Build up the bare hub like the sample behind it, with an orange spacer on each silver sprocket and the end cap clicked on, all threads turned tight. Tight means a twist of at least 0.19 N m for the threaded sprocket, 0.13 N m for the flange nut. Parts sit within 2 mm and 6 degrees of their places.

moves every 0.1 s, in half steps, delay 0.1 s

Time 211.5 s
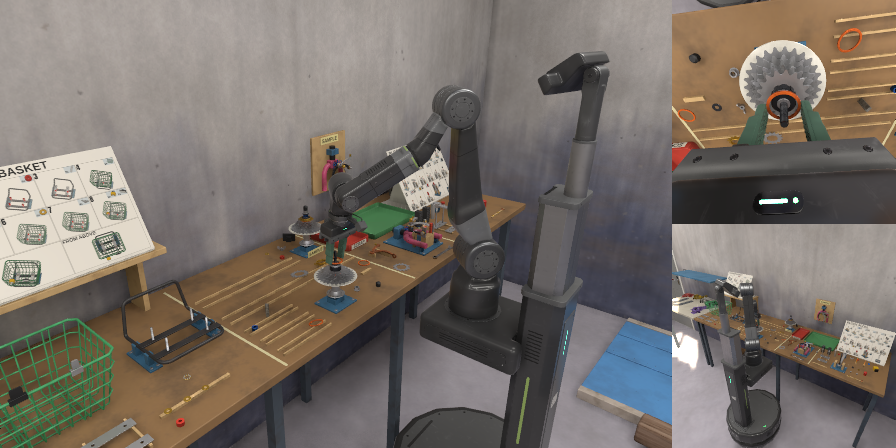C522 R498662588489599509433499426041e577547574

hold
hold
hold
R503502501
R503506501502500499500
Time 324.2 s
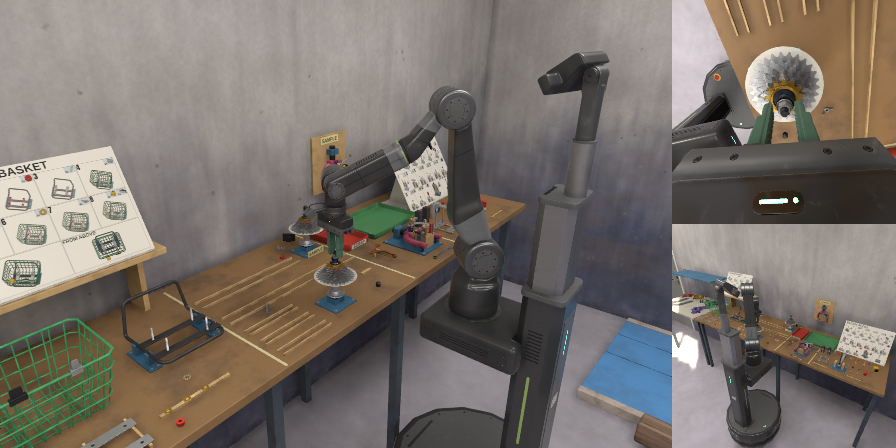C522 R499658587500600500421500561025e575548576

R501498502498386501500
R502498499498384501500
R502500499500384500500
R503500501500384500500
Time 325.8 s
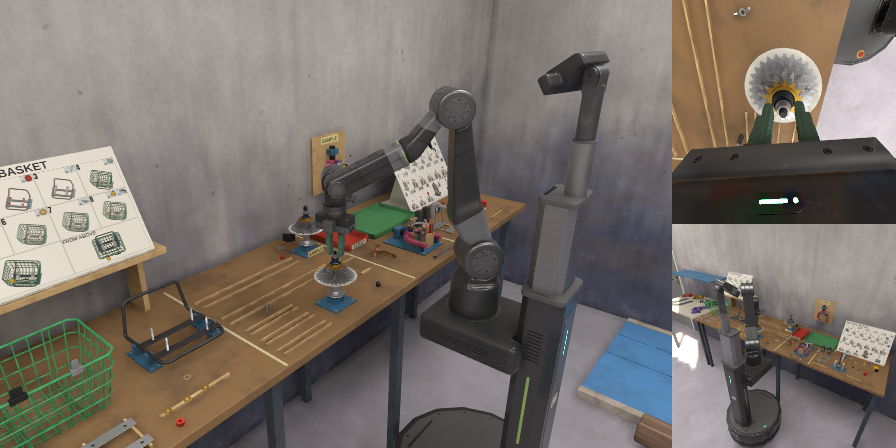C522 R499658587500600500595500469025e575548576

R500498500500384500500
R503500501498386501500
R503500501498386501500
R503498501500392500500
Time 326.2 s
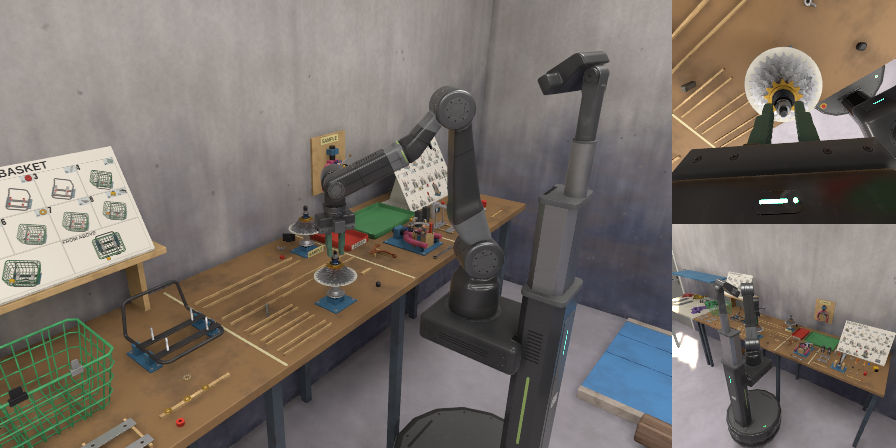C522 R499658587500600500585500553025e575548576

R502500499500432500500
R500504500500476500481
hold
R503500501
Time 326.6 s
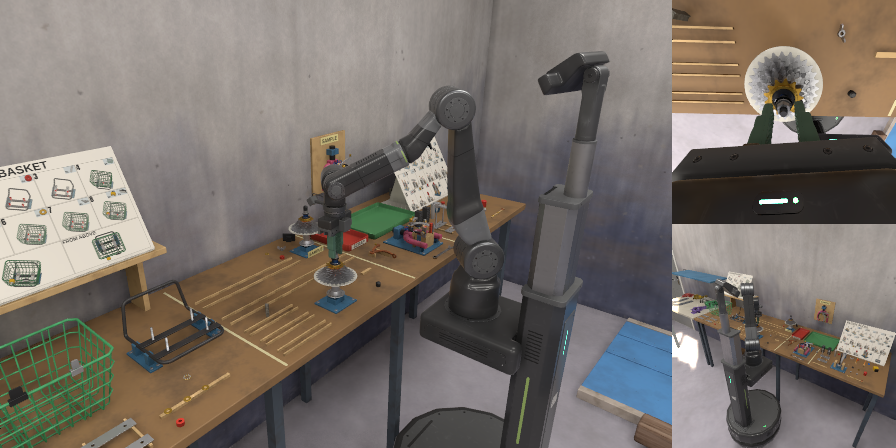C522 R499658587501600500556500583025e575548576

hold
hold
hold
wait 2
R503498501500550500500
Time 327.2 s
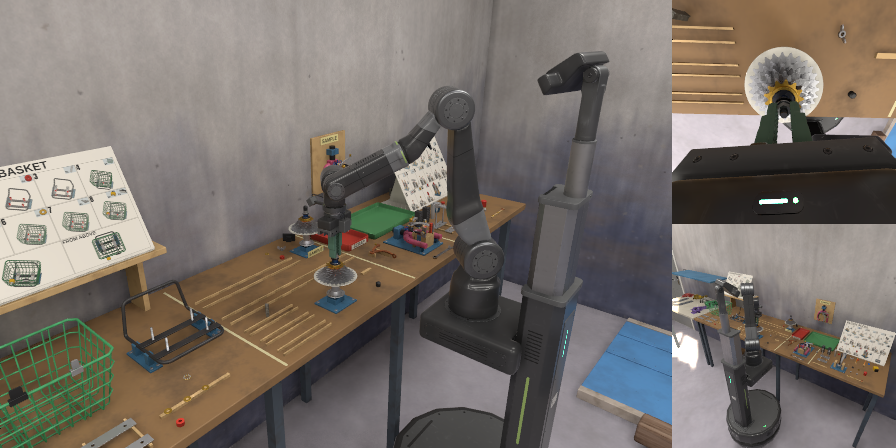C522 R499658587500600500556500583014e575548576

R503498501500598500500
R503498501500614500500
R503500501500614500500
R503500501500614500500
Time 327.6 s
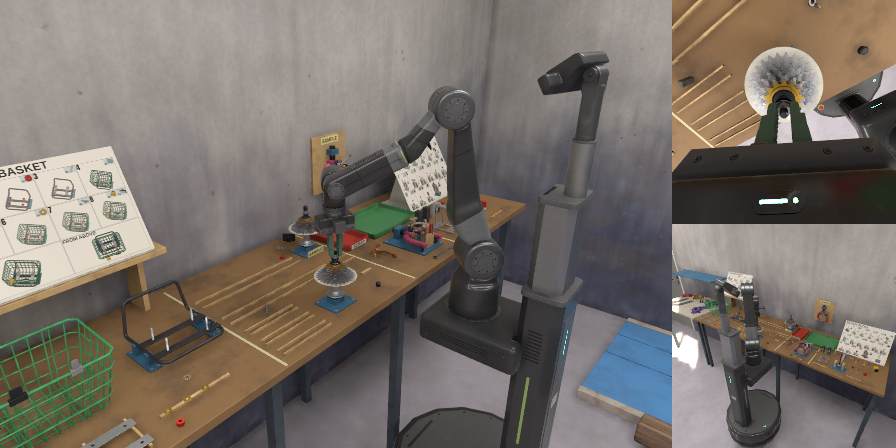C522 R499658587500600500598500518014e575548576

R503500501500616500500
R503500501502616499500
R504500501502616499500
R504500501500616500500
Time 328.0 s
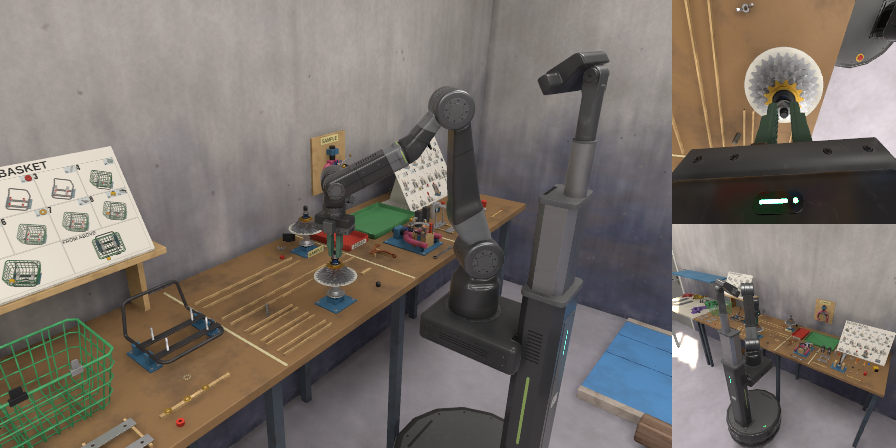C522 R499658587500600500577500436014e575548576

R504500501500614500500
R504500501500614500500
R504500501500616500500
R504500501500616500500
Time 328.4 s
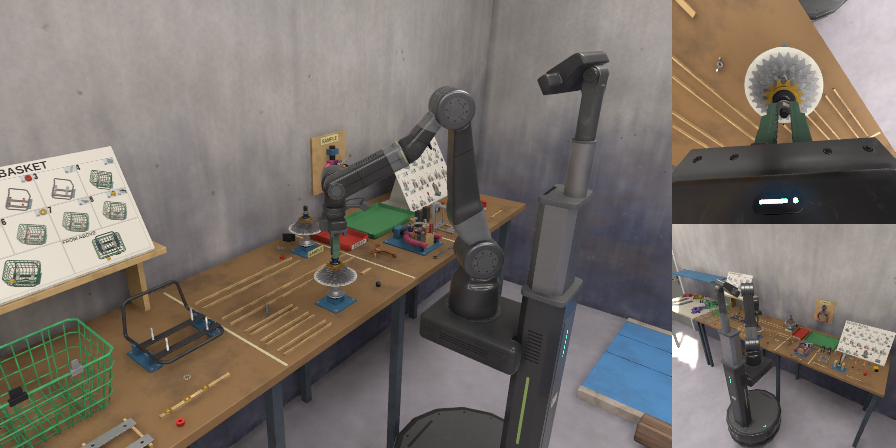C522 R499658587500600500500500400014e575548576

R504500501500614500500
R504500501500614500500
R504500501500616500500
R504500501500616500500
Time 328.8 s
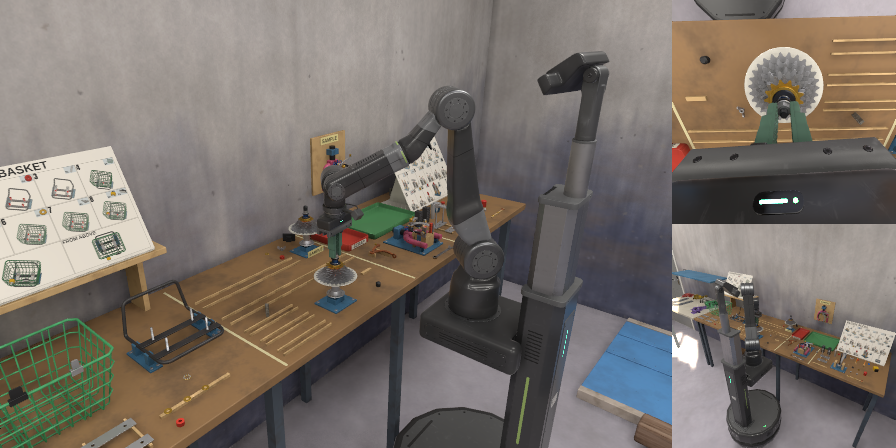C522 R499658587500600500424500435014e575548576

R504500501500616500500
R504500501500616500500
R504500501500614500500
R504500501500614500500
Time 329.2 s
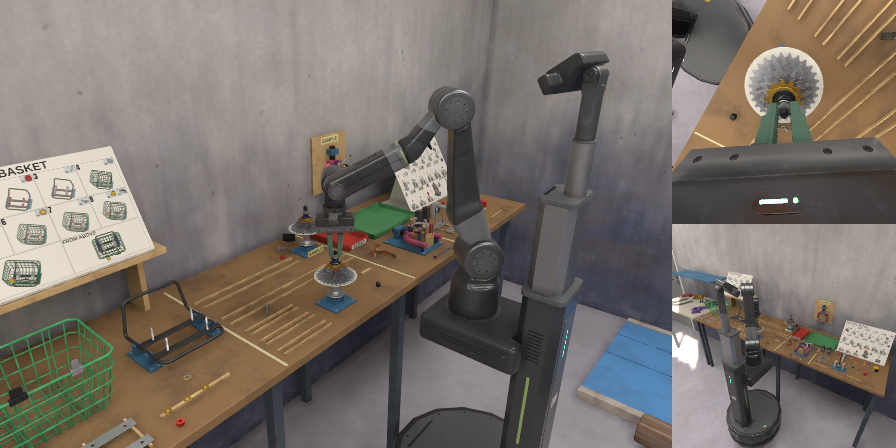C522 R499658587500600500401500517014e575548576

R504500501500616500500
R504500501500616500500
R503500501500608500511
R503500501500568500500
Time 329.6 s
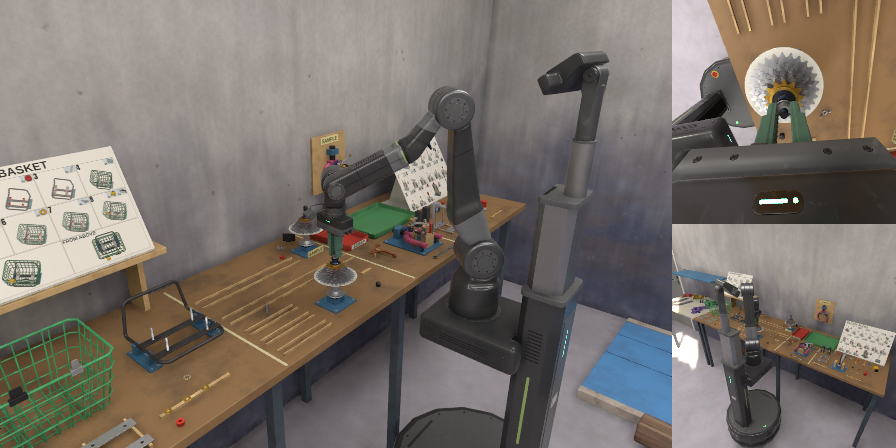C522 R499658587500600500448500585014e575548576

hold
hold
R502498499500492500500
R502496499500452500500
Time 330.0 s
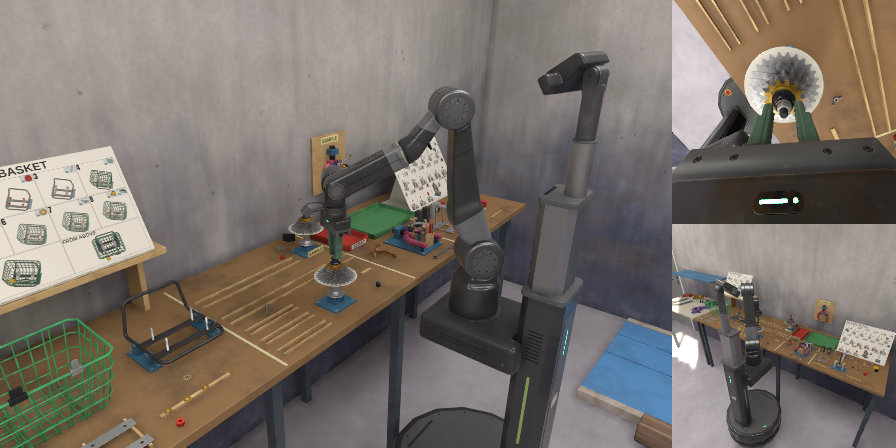C522 R499658587500600500455500589025e575548576

R502494499500408500500
R503494501500388500500
R501498502498384501500
R501500502498384501500
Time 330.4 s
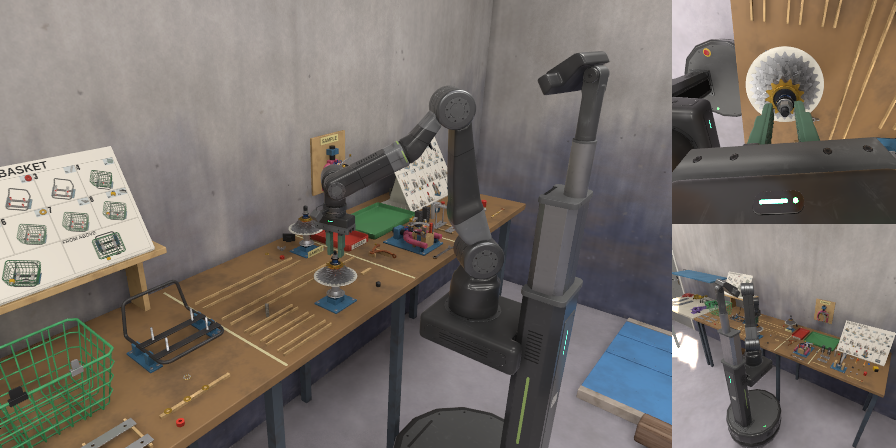C522 R499658587500600500405500532025e575548576

R502500499500386500500
R502498499500386500500
R503498501500384500500
R501500502500384500500
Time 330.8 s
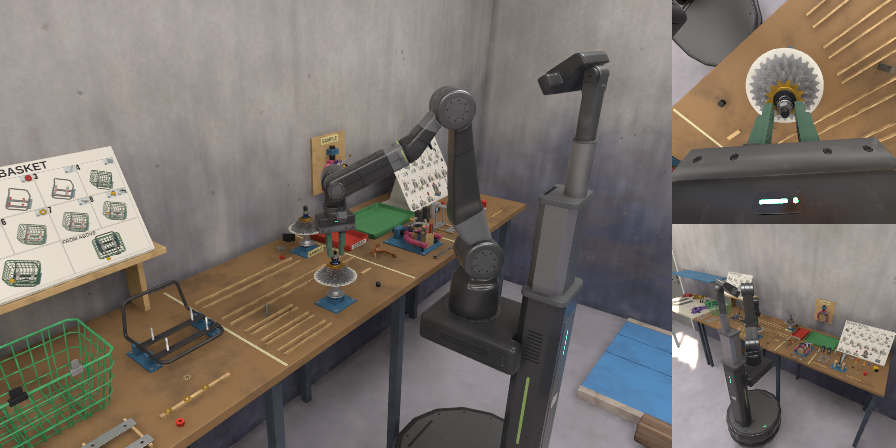C522 R499658587500600500414500448025e575548576

R503500501500386500500
R502498499500386500500
R502498499500384500500
R501500502500384500500
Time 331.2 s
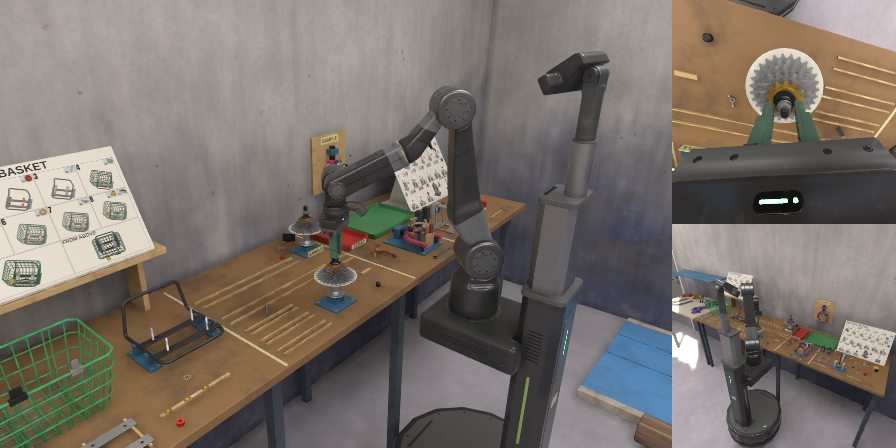C522 R499658587500600500484500401025e575548576

R501500502500384500500
R502498499500386500500
R502498499500386500500
R503500501500384500500
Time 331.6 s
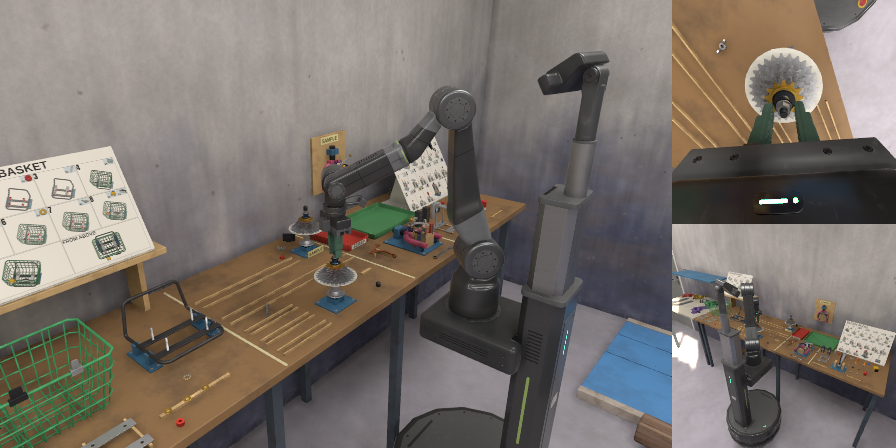C522 R499658587500600500565500424025e575548576

R503500501500384500500
R503498501500386500500
R500498500500386500500
R500500500500384500500
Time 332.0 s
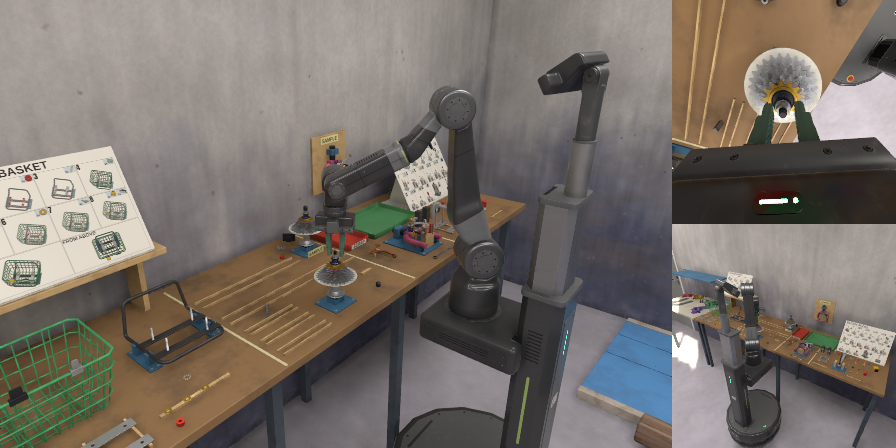C522 R499658587500600500600500501025e575548576

R503500501500384500500
R503498501500386500500
R503498501500394500500
R502502499500432500500
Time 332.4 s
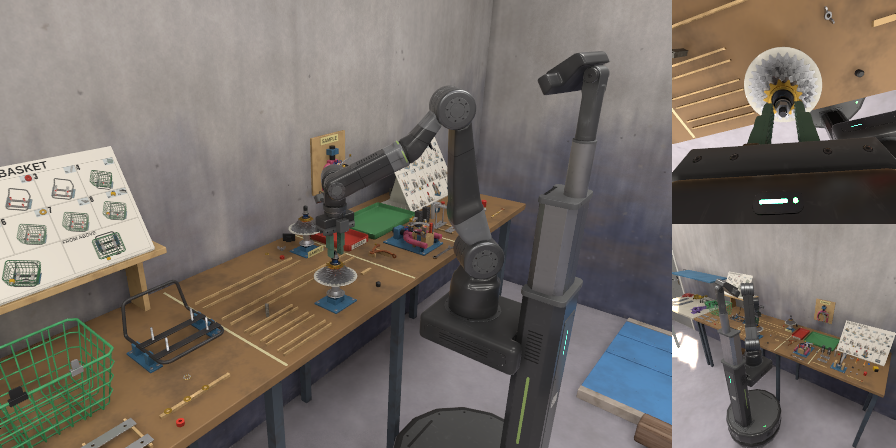C522 R499658587500600500565500576025e575548576

R500504500498476501481
hold
R503500501
hold
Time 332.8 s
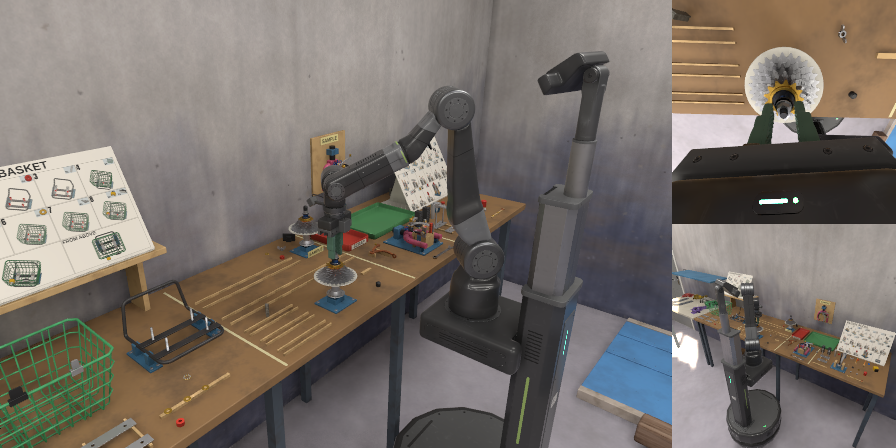C522 R499658587500600499557500583015e575548576

hold
hold
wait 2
R503500501502548499500
R503500501502596499500
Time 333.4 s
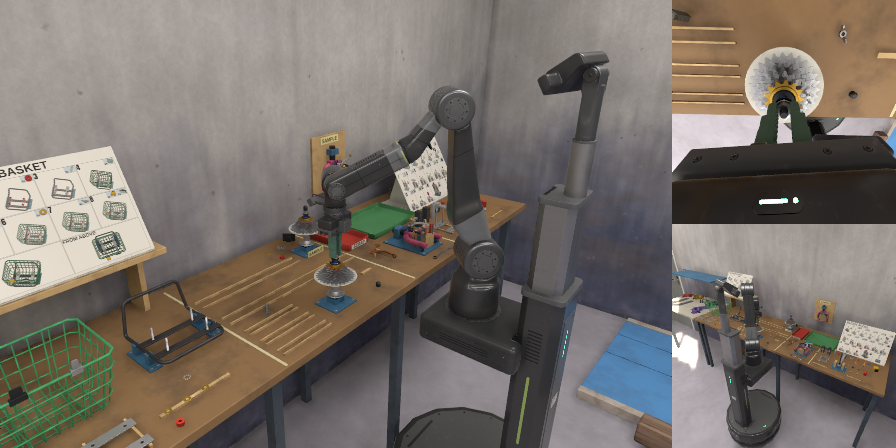C522 R499658587500600500560500580014e575548576

R503500501500614500500
R503500501500616500500
R503500501500616500500
R503500501500614500500
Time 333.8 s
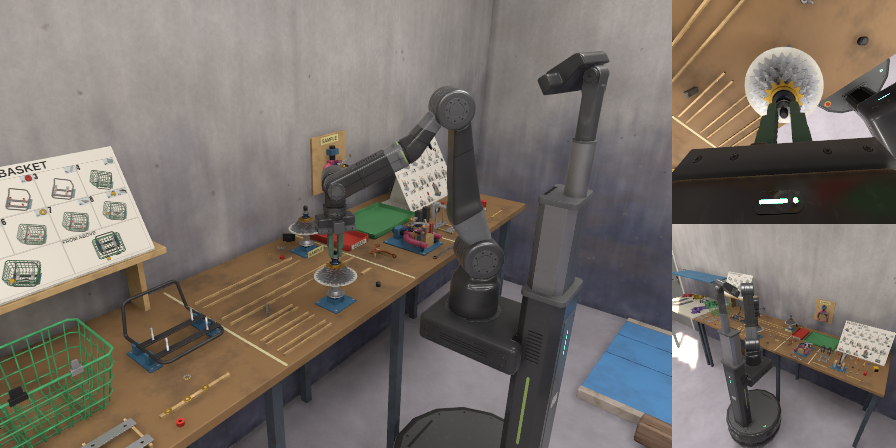C522 R499658587500600500600500507014e575548576

R503500503500614500500
R505500502500616500500
R505500502500616500500
R505500502499614498500
